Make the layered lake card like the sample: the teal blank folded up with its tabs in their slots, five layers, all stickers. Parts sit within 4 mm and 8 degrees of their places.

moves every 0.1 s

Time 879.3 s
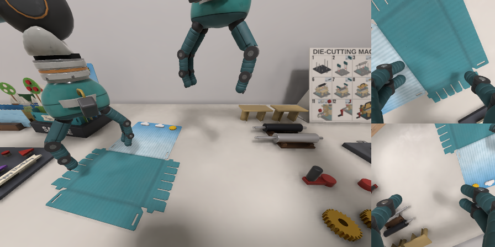C530 R506514316500600500411500546084t500445646i512547646m488545646e580464306 L449546306502600499433501426085t500555645i512452646m488452646e390478258 E485530

R474524489499465500500t500509500i500487487m500487485 L489504501499465500500t500492500i500512488m500512488
R474524490500465500500t500509498i500488487m500489488 L489504501499465500500t500492499i500513486m500513486
R474524490500465501500t500509494i500489491m500490493 L489503502499465500500t500492495i500511489m500511489
R474524489500465501500t500509491i500497496m500497498 L489504501499465500500t500491492i500504495m500504495
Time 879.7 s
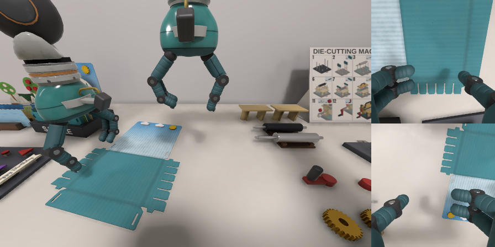C530 R494524311500600500400500495056t500457643i512530632m488530632e569470309 L444547307503600499480500402058t500545644i512469632m488469632e387479256 E485530

R475524489500465500500t500511487i500498499m500497499 L489504501498465499500t500490488i500503498m500503498
R474524489500465500500t500511489i500498499 L488503502498465499500t500488489i500503500m500503500e495500494
R474524489500465500500t500509493 L488504502499465500500t500490492i500503500m500503500
R474524489500465500500t500499503m500497499 L489504501499465500500t500495500i500502500m500502500
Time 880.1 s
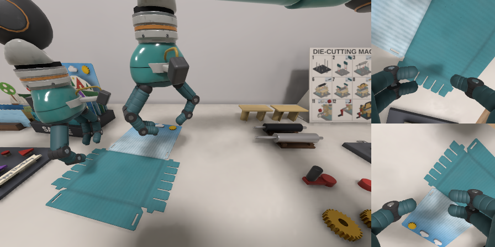C530 R483535306500600500417500444040t500470630i512528630m488527631e558476309 L439549308504600499533498405041t500531631i512473631m488473631e385481253 E485530

R475524489499465500500t500494505m500499500 L489505501498465500500t500496502i500508497m500508497
R474524489499464500500t500500499i500499501 L489503502498465500500t500502500i500501500m500501500
R475523490500465501500e475507496 L489503502498465500500t500499497
R478520491500470501500t500504496 L488504501498465500500i500497501m500497501
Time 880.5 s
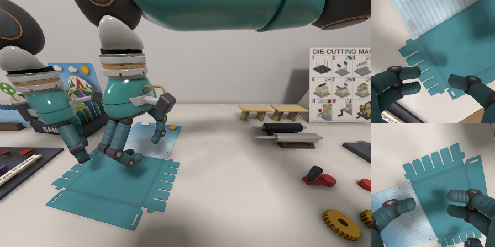C530 R472546301500600500457500410040t500469631i512527631m488526631e546480308 L434551308504600499576496435037t500529631i512476630m488476630e383483251 E485530

R483516493500476500500 L489504501499466500500
R490510496500487500500t500502500 L491504501499470500500e496501496
R497502499500496501500t500502500 L492502502499476500500
R500499500 L495501501499486500500
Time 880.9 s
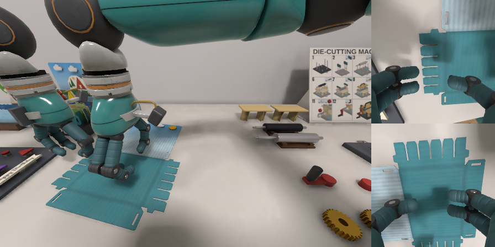C530 R467550299500600500478500402038t500471630i512526631m488526631e541482306 L430552309505600499597495475037t500528629i512474630m488474630e382483249 E485530

L499500500
hold
hold
R500511499 L501509500
